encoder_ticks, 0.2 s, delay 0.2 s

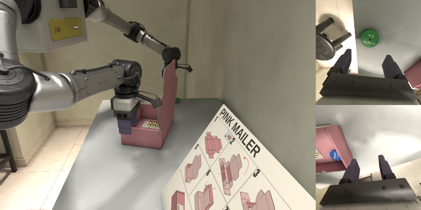R joints 52 49 -79 123 59 -87 72, 381 -199 136, 0 0 -100, 0 -100 0, 50. L joints 36 62 -61 106 62 -77 50, 424 367 86, 0 0 -100, 14 -99 0, 80. Torso joints 423. Base. Camera 616 -825 483, -20 90 -38, 98 22 0
2636,2608,1146,3443,2721,1054,2866,50,2456,2755,1349,3256,2749,1177,2611,80,423,0,0,2048

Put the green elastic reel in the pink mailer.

2637,2609,1146,3443,2721,1054,2866,50,2458,2721,1344,3194,2740,1192,2583,80,423,0,0,2048
